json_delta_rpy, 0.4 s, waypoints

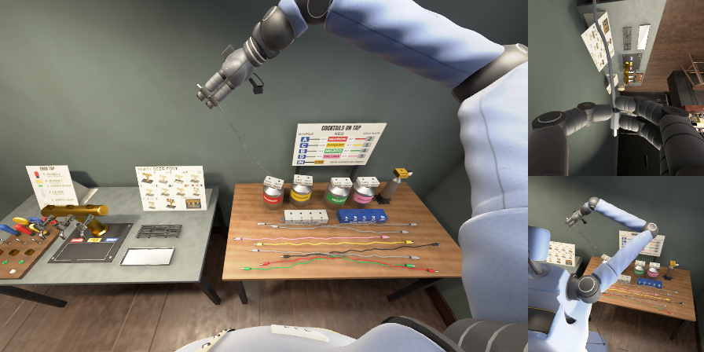R 699 116 768, 18 77 -62, -97 22 -1, 5, tips 0 -17 158, 15 7 161, -15 15 160. Base. Camera 140 -13 971, 71 -5 -70, -8 -100 0

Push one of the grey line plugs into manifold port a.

{"arm": {"position": {"x": -40.3, "y": 10.1, "z": 11.7}, "rotation": {"roll": 0.4, "pitch": 0.4, "yaw": 0.5}, "grip": 0.00, "thumb": {"thumb_x": 0.0, "thumb_y": 16.4, "thumb_z": -9.9}, "index": {"index_x": 0.0, "index_y": -14.9, "index_z": -9.1}, "middle": {"middle_x": 0.0, "middle_y": -13.7, "middle_z": -7.0}}, "base": {"forward": 0.4, "left": 0.6, "turn_left": 0.0}}
